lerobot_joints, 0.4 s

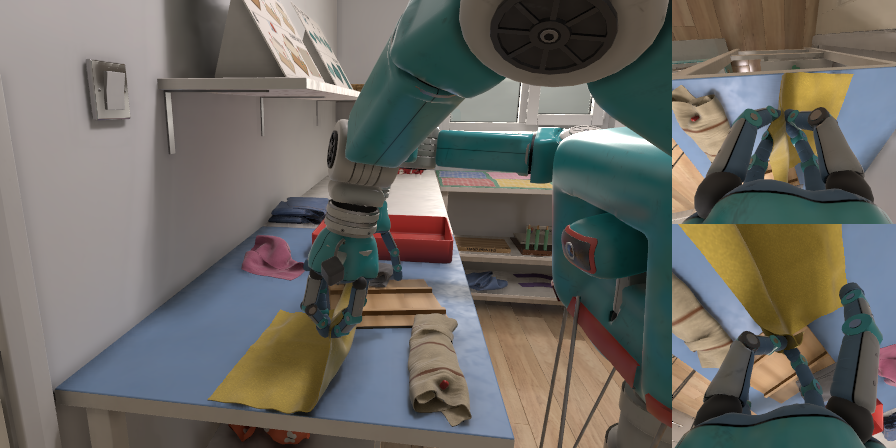R joints 91 38 -66 103 82 -95 155, 468 -74 111, 18 -1 -98, 28 -96 6, 0, tips 0 -5 119, 75 0 122, 0 8 121, -76 0 122. L joints 123 49 -111 107 -74 59 116, 478 131 110, 17 0 -99, 73 67 12, 0, tips 0 7 121, 5 0 119, 0 -6 120, -8 0 121. Torso joints 297. Base. Camera 405 646 371, 12 -96 -24, -99 -13 0
{"right_j1.pos": 90.9, "right_j2.pos": 38.0, "right_j3.pos": -65.7, "right_j4.pos": 102.6, "right_j5.pos": 82.5, "right_j6.pos": -95.1, "right_j7.pos": 155.5, "right_grip.pos": 0, "right_thumb_x.pos": 0.0, "right_thumb_y.pos": -4.8, "right_thumb_z.pos": 118.8, "right_index_x.pos": 75.4, "right_index_y.pos": 0.0, "right_index_z.pos": 121.6, "right_middle_x.pos": 0.0, "right_middle_y.pos": 7.9, "right_middle_z.pos": 120.8, "right_ring_x.pos": -75.5, "right_ring_y.pos": 0.0, "right_ring_z.pos": 121.9, "left_j1.pos": 122.7, "left_j2.pos": 48.8, "left_j3.pos": -110.8, "left_j4.pos": 106.7, "left_j5.pos": -73.6, "left_j6.pos": 59.0, "left_j7.pos": 115.8, "left_grip.pos": 0, "left_thumb_x.pos": 0.0, "left_thumb_y.pos": 7.0, "left_thumb_z.pos": 120.9, "left_index_x.pos": 5.4, "left_index_y.pos": 0.0, "left_index_z.pos": 119.5, "left_middle_x.pos": 0.0, "left_middle_y.pos": -5.8, "left_middle_z.pos": 120.4, "left_ring_x.pos": -8.0, "left_ring_y.pos": 0.0, "left_ring_z.pos": 121.5, "t1.pos": 296.7, "forward.pos": 0.0, "left.pos": 0.0, "turn_left.pos": 0.0}

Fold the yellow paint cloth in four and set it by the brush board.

{"right_j1.pos": 90.3, "right_j2.pos": 37.8, "right_j3.pos": -65.6, "right_j4.pos": 102.4, "right_j5.pos": 83.4, "right_j6.pos": -95.0, "right_j7.pos": 155.4, "right_grip.pos": 0, "right_thumb_x.pos": 0.0, "right_thumb_y.pos": 8.2, "right_thumb_z.pos": 109.7, "right_index_x.pos": 75.7, "right_index_y.pos": 0.0, "right_index_z.pos": 121.4, "right_middle_x.pos": 0.0, "right_middle_y.pos": -16.7, "right_middle_z.pos": 101.8, "right_ring_x.pos": -75.7, "right_ring_y.pos": 0.0, "right_ring_z.pos": 121.5, "left_j1.pos": 121.8, "left_j2.pos": 48.7, "left_j3.pos": -110.4, "left_j4.pos": 106.1, "left_j5.pos": -71.8, "left_j6.pos": 59.8, "left_j7.pos": 114.4, "left_grip.pos": 0, "left_thumb_x.pos": 0.0, "left_thumb_y.pos": -9.1, "left_thumb_z.pos": 109.4, "left_index_x.pos": -17.6, "left_index_y.pos": 0.0, "left_index_z.pos": 101.6, "left_middle_x.pos": 0.0, "left_middle_y.pos": 18.3, "left_middle_z.pos": 101.4, "left_ring_x.pos": 18.4, "left_ring_y.pos": 0.0, "left_ring_z.pos": 101.1, "t1.pos": 296.8, "forward.pos": 0.1, "left.pos": 0.0, "turn_left.pos": 0.0}
